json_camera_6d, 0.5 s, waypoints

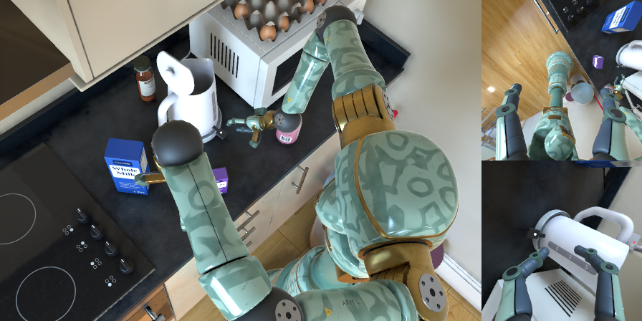R -17 -91 1310, -76 6 65, -63 -31 -71, 27, tips 0 -19 96, 0 19 96. L -93 60 794, -6 47 88, -8 -88 46, 83, tips 0 50 96, 0 -49 97. Camera 1270, 6 -46 -88
{"right": {"position": [-0.017, -0.091, 1.310], "rotation": [-0.159, 0.949, -0.273, -0.635, -0.310, -0.707], "gripper": 0.027, "thumb": [0.000, -0.019, 0.096], "index": [0.000, 0.019, 0.096]}, "left": {"position": [-0.093, 0.060, 0.794], "rotation": [-0.995, 0.045, -0.088, -0.080, -0.884, 0.461], "gripper": 0.083, "thumb": [0.000, 0.050, 0.096], "index": [0.000, -0.049, 0.097]}}

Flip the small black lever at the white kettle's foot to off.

{"right": {"position": [-0.021, -0.065, 1.418], "rotation": [-0.574, 0.709, -0.410, -0.381, -0.674, -0.633], "gripper": 0.028, "thumb": [0.000, -0.020, 0.096], "index": [0.000, 0.019, 0.097]}, "left": {"position": [-0.093, 0.061, 0.794], "rotation": [-0.995, 0.044, -0.088, -0.080, -0.884, 0.461], "gripper": 0.083, "thumb": [0.000, 0.050, 0.096], "index": [0.000, -0.049, 0.097]}}
